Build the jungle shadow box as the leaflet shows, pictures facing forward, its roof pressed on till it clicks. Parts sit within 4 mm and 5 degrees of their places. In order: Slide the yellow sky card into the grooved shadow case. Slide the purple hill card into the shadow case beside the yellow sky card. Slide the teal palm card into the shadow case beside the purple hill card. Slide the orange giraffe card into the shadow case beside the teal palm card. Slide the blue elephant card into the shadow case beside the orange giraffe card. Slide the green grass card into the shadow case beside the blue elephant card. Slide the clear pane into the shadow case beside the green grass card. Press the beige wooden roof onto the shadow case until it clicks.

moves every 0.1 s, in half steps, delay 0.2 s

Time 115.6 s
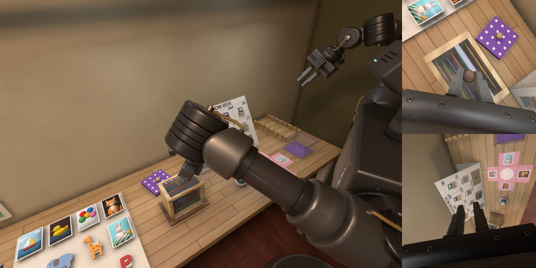C533 R605583460449582527545552428018e699542458 L471651388453588508523504597022e496557332

L498502492
L498500490
L498500492
L501502494500500498500
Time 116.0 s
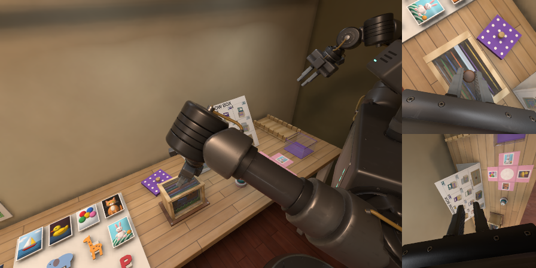C533 R605583460449582527546552428018e699542459 L471652387453588507524505597022e495557332

L501502496501500498500
L500502498504500499500
L500504498504500501500
L502504500504500501500
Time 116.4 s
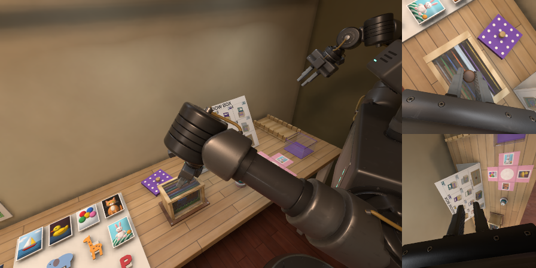C533 R605583460449582527546552428018e699542459 L471652386454588509524503597022e494557330

L500504502505500503500
L499510504
L497516505e492520502
L495524505e488530501
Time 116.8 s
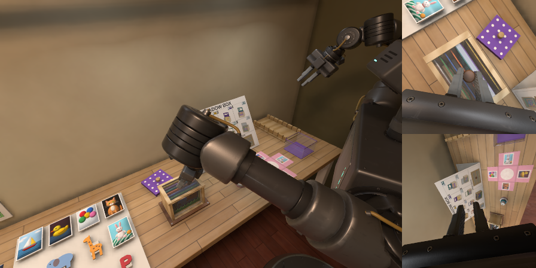C533 R605582460449582527545552428018e699542459 L471653386453587511524500597022e494558329

L495530503e485534499
L493530506
L495526505
L497514505
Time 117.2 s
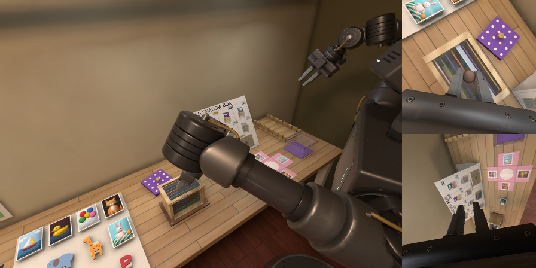C533 R605582459448581527545553428018e698542459 L471653386451587511523500597022e492561329

L499504504
L501502504
hold
hold
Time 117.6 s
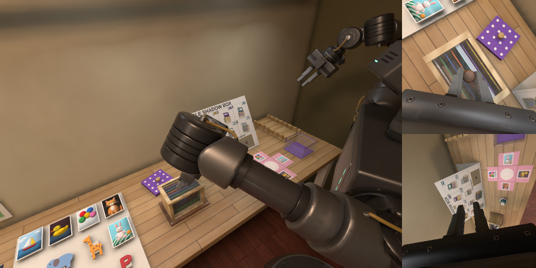C533 R605583460449582527546552428018e699543458 L471653386452587511523501597022e492561329

hold
hold
hold
hold
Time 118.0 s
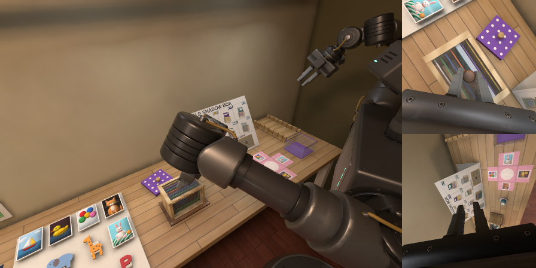C533 R605582460449582527545552428018e699542458 L471653387452587511523501597022e492561329

R500500500
L500500500500500500500
hold
hold
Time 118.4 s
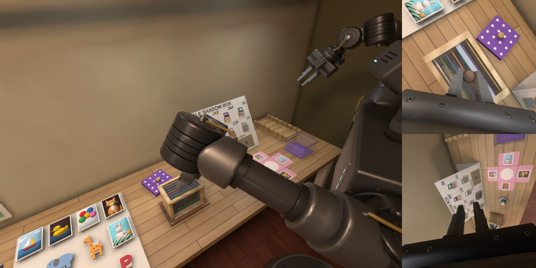C533 R605582460449582527545552428018e699542458 L471653387452587511523501597022e492561329

hold
L500500500500500500522
hold
hold
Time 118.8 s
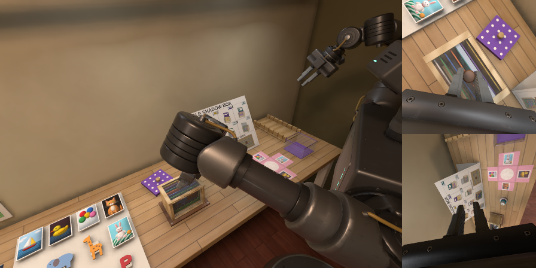C533 R605582460449582527545552428018e699542458 L471653387452587511523501597022e492561329

hold
hold
hold
L502496500
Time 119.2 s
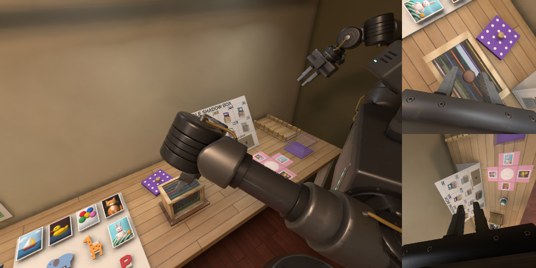C533 R605582460449582527545552428018e699542458 L471653387452587511523501597044e492561329

L510478498
L520456497
L531432493
L539416491
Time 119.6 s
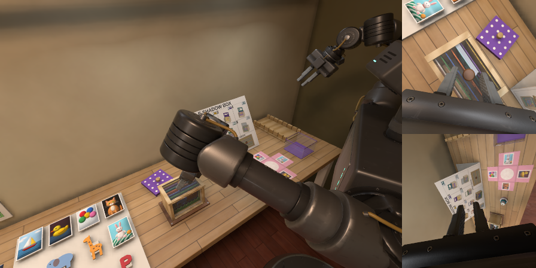C533 R605583460449582527546552428018e699542458 L474647386452587511523500597044e493558328

L541408490e539422481
L539414491500500498500e549416482
L531428493e541432484
L523448494e527458485
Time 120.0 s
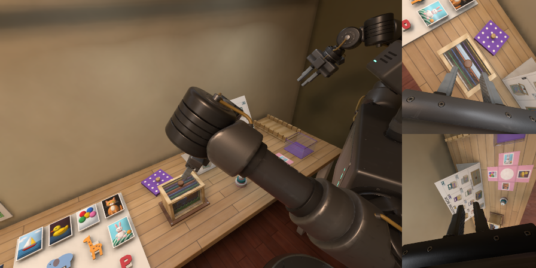C533 R605583460449582527546552428018e699542458 L481632384452587511524500597044e501543325

L511472495e513480493
hold
hold
hold
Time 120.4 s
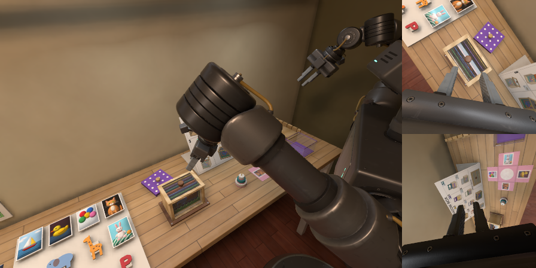C533 R605582460449582527546552428018e699542458 L484624384453588511523500597044e504538323

hold
hold
hold
L500500500
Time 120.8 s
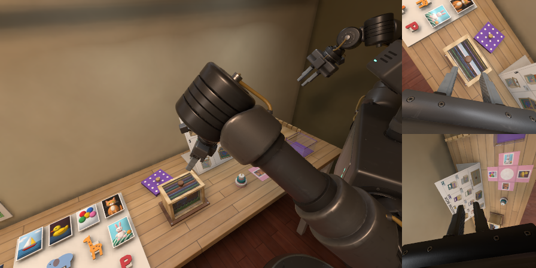C533 R605582460449582527545552428018e699542458 L484624384453588511523500597044e504538323

hold
hold
hold
hold
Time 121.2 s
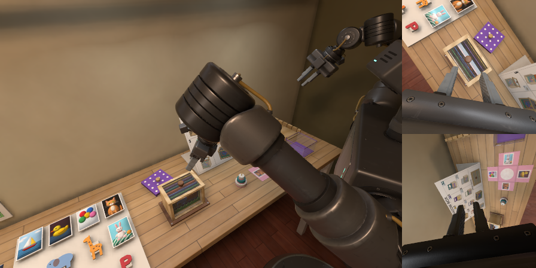C533 R605582460449582527546552428018e699542458 L484625384453588511523500597044e504538323

done
